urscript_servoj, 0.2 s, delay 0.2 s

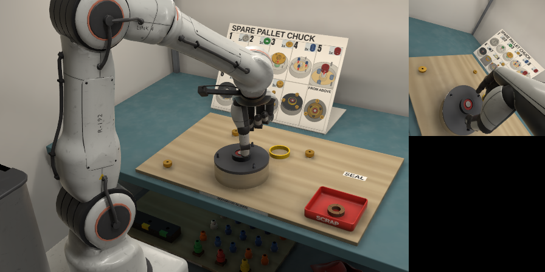R joints 17 2 122 35 43 -90, 561 -41 110, 0 0 -100, 88 48 0, 46, tips 21 20 176, 21 113 178, 9 62 106, -14 57 94, -31 56 85. Torso joints 481. Base. Camera -450 -595 776, 72 49 -49, 53 -85 -6
servoj([0.3015, 0.0394, 2.1371, 0.6048, 0.7455, -1.5703])
rq_move(169)
set_thumb([0.021, 0.020, 0.176])
set_index([0.021, 0.113, 0.178])
set_middle([0.009, 0.062, 0.106])
set_ring([-0.014, 0.057, 0.094])
set_little([-0.031, 0.056, 0.085])
set_torso([0.481])
set_base([0.000, 0.000, 0.0000])

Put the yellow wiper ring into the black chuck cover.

servoj([0.3022, 0.1654, 1.9612, 0.5439, 0.7910, -1.5227])
rq_move(167)
set_little([-0.030, 0.056, 0.085])
